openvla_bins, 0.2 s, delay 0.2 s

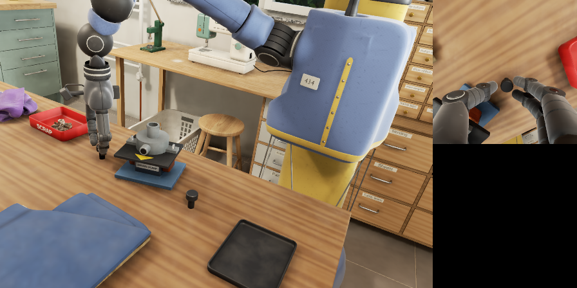R -304 -5 868, -12 87 47, -44 -47 77, 30, tips 0 -27 177, 15 26 178, -15 26 179. Camera 1285, 11 -88 -46

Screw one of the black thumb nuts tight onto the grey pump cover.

128 128 128 128 128 128 50 128 128 128 128 128 128 128 128 128
